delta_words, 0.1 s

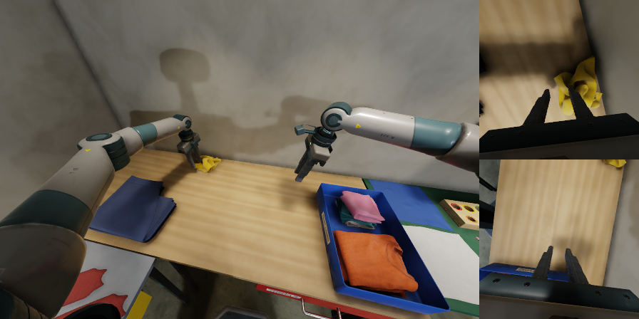R 235 462 441, -17 98 4, 20 0 98, 32. L -252 614 686, 7 100 4, 39 -7 92, 48. Base. Camera 675, 0 65 76, 100 0 0

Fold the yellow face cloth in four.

R right 0 L left 19 up 10 away 11 ccw 8 open 12 B500500500
